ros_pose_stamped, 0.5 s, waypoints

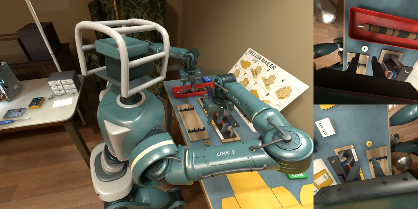R 369 -75 125, 1 0 -100, -98 20 -1, 35. L 408 219 97, 0 0 -100, 97 -26 0, 35. Base. Camera -46 -460 679, 26 71 -66, 93 -37 -3
right_pose: {position: {x: 0.3691, y: -0.0754, z: 0.1246}, orientation: {x: -0.631, y: 0.775, z: -0.002, w: 0.002}}
right_gripper: {position: 0.0351}
left_pose: {position: {x: 0.4083, y: 0.2188, z: 0.0967}, orientation: {x: -0.793, y: -0.610, z: -0.003, w: 0.001}}
left_gripper: {position: 0.0354}
base: {forward: 0.0000, left: 0.0000, turn_left: 0.000}

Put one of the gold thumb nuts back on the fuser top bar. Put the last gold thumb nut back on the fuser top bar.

right_pose: {position: {x: 0.3425, y: -0.1003, z: 0.0631}, orientation: {x: -0.632, y: 0.775, z: -0.002, w: -0.003}}
left_pose: {position: {x: 0.4054, y: 0.2177, z: 0.0625}, orientation: {x: -0.776, y: -0.631, z: -0.003, w: 0.001}}
